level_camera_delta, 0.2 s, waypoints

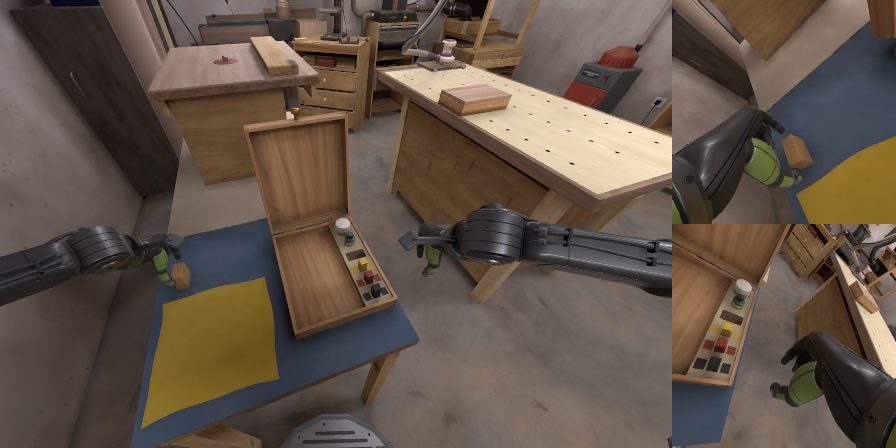R 192 445 324, 1 100 -1, -2 1 100, 20, tips 15 22 124, 15 72 126, 6 43 74, -10 40 66, -22 40 59. L -403 516 358, -1 100 -1, 27 -1 -96, 44, tips 16 -6 124, 15 -88 126, 7 -43 74, -10 -40 66, -21 -39 59. Base. Camera 579, 0 71 70, 100 0 0

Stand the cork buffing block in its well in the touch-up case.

R500500500500500500499t500500500i500500500m500500500r500500500l500500500 L501514500500500500501t500499500i500500500m500500500r500500499l500500500 B500500500
